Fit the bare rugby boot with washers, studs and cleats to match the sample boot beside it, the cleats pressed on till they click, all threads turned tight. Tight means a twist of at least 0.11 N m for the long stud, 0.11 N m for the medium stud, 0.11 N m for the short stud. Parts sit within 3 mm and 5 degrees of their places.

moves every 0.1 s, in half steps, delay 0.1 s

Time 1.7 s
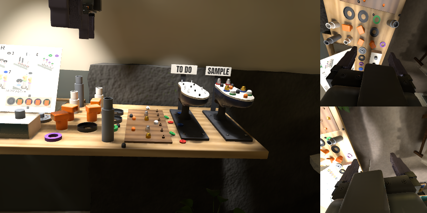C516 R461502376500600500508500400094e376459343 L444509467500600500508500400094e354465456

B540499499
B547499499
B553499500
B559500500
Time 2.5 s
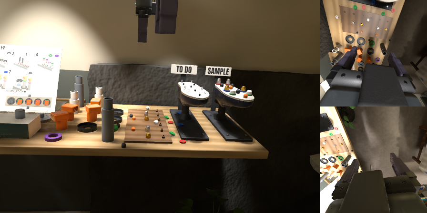C516 R504502379500600500508500400094e421459346 L488509470500600500508500400094e399465459

B566499499
B563499499
B559500499
B555500500
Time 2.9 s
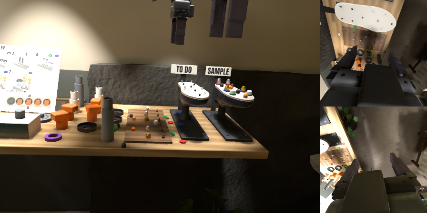C516 R537502381500600500508500400094e450459348 L521509472500600500508500400094e428465461

B549500500
B542500499
B534500499
B525500500
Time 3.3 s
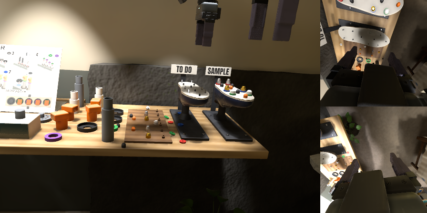C516 R558502382500600500507500400094e472459350 L542509474500600500508500400094e451465463

B516500500
B507500500
hold
hold
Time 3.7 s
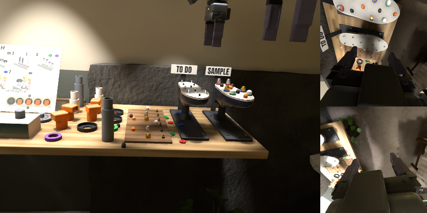C516 R564502383500600500507500400094e480459350 L548509474500600500508500400094e459465464

hold
hold
hold
hold
R500508500e500508500 L500508500e500508500
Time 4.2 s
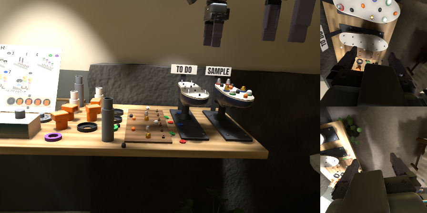C516 R564502383500600500507500400094e480459350 L548509474500600500508500400094e458465464

R500522500e500522500 L500522500e500522500
R500538500e500536500 L500538500e500536500
R500548500e500542500 L500548500e500542500
R500550500e499542499 L500550500e499542499
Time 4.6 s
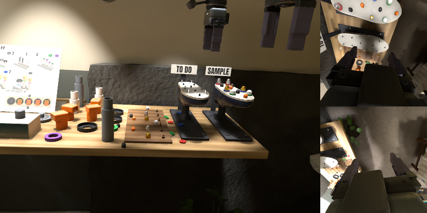C516 R564507383500600500507500400094e480464350 L548514474500600500508500400094e458469464

R500544500e499540499 L500544500e499540499
R500538500e500540500 L500538500e500540500
R500536500e500540500 L500536500e500540500
R500528500e501540501 L500528500e501540501
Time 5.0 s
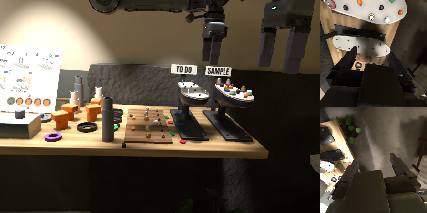C516 R564518383500600500507500400094e480473350 L548525474500600500508500400094e458478464

R500514500e501524501 L500514500e501526501
hold
hold
hold
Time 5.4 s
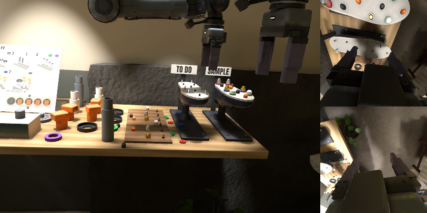C516 R564521383500600500507500400094e480479350 L548528474500600500508500400094e458484464

hold
L487504496
L472506489500500497460
L446514480500500494460
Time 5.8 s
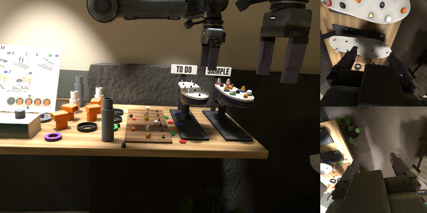C516 R564521383500600500507500400094e480478350 L546529474500600500508500400094e457484464

L425518473501500493460
L415520468500500492500
L415520468500500492500
L427518471501500493460
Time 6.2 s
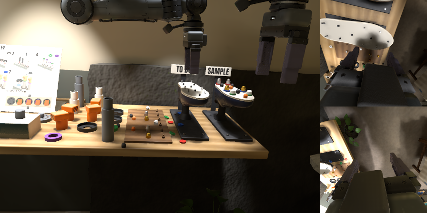C516 R564521383500600500507500400094e480478350 L529532468507600500508500400077e439487461

L442514479500500494462
L462510484
L477506489
L490504496500500500500
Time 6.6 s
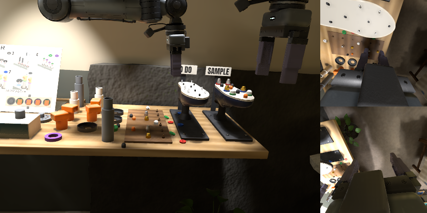C516 R564521383500600500507500400094e480478350 L518535463510599501508500400032e423486461

hold
hold
hold
hold
L500514500500500497500
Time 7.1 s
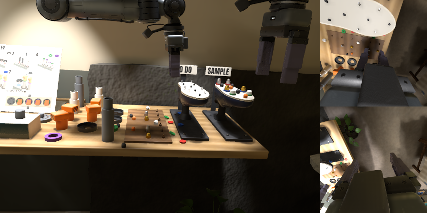C516 R564521383500600500507500400094e480478350 L517536463510599501508500400032e421485461

L500530500501500496500
L500556500501500493500
L501580501501500487500
L499594499502500482500
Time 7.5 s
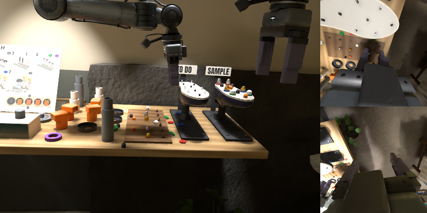C516 R564521383500600500507500400094e480478350 L518545463515599501508500400032e420485460

L501598499503500480500
L503596500502500482500
L506590500502500482500
L507578499501500484500
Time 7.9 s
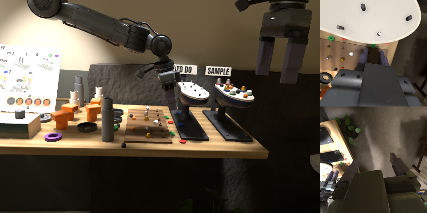C516 R564521383500600500507500400094e480478350 L518566463528596503508500400032e417484456

L508562500500500489500
L510542501
L506524500
L503510500
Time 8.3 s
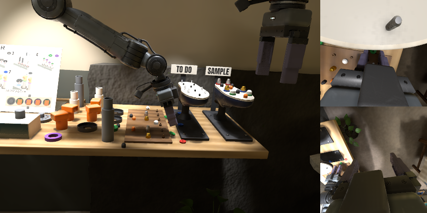C516 R564521383500600500507500400094e480478350 L520579463534594503508500400032e420485456

hold
L500500500
hold
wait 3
L503508500
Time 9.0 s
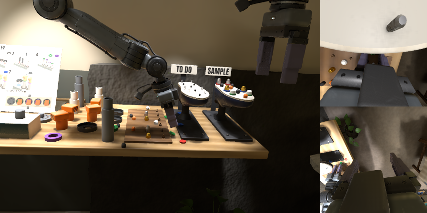C516 R564521383500600500507500400094e480478350 L520579463534594503508500400032e421485456

L506518500500502500500
L508524500
L510526501
L507522501
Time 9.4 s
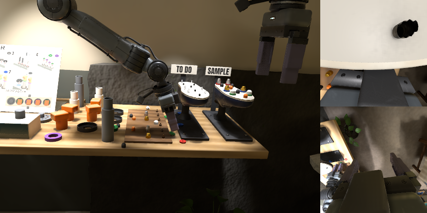C516 R564521383500600500507500400094e480478350 L521584463534594502507500400032e424486456

L504516501
L503510500
L503506500
hold
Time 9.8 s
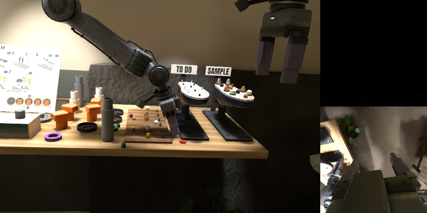C516 R564521383500600500507500400094e480478350 L522587463534594502507500400032e427486457

hold
L499500499500500500486
hold
L500500500
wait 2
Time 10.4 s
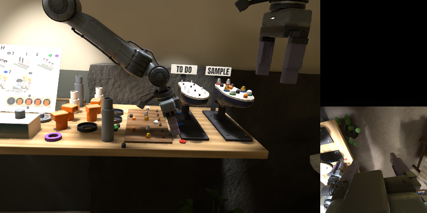C516 R564521383500600500507500400094e480478350 L522587463534594502507500400026e427486457

hold
hold
L500500500500500500495
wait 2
L497486500
L493468499500502500500
L490442499497512497500
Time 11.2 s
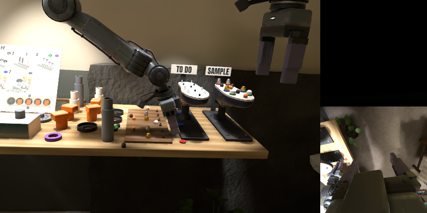C516 R564521383500600500507500400094e480478350 L522586463534594502507500400022e427486457

L492422497494522494500
L494412497492532491500
L496412496489538486500
L496414496490542482500e477494494
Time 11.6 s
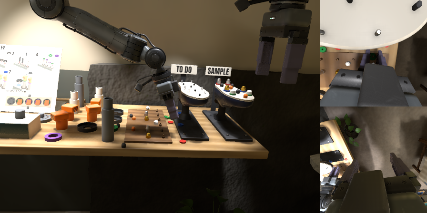C516 R564521383500600500507500400094e480478350 L521570462538592493492496400022e417484458

L497416494492544480500
L504416496490544479500
L508418500492542477500
L521428502493536479500
